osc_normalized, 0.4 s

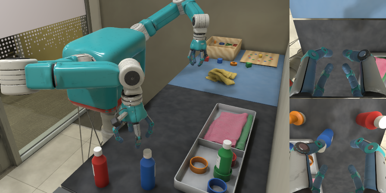R 349 -435 989, 1 0 -100, -64 77 -1, 70, tips 0 -41 123, 41 0 123, 0 42 123, -42 0 123. L 394 250 998, 0 0 -100, 77 64 0, 32, tips 0 23 123, 23 0 123, 0 -23 123, -23 0 123. Base. Camera 630 -990 1465, -35 81 -47, 92 39 -2

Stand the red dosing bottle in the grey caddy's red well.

[-0.490, -0.227, -0.015, 0.000, 0.000, 0.000, -0.11, 0.000, 0.000, 0.000, 0.000, 0.000, 0.000, 0.000, 0.000, 0.000, 0.000, 0.000, 0.000, -0.002, 0.000, 0.001, 0.000, 0.000, 0.000, 0.49, 0.000, 0.000, 0.000, 0.000, 0.000, 0.000, 0.000, 0.000, 0.000, 0.000, 0.000, 0.000, 0.000, 0.000, 0.000]
